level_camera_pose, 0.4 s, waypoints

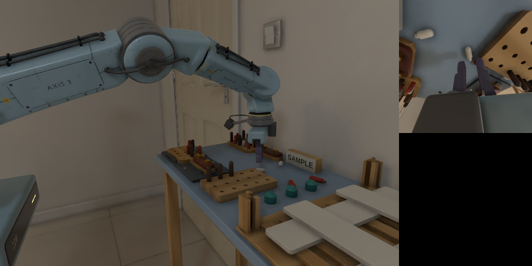R 160 231 677, 1 100 -1, -33 -1 -94, 18. Base. Camera 278, -1 23 97, 100 4 0
R540558419501600499467499406018 B500500500

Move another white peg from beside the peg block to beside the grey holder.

R540566419500600500467500406018
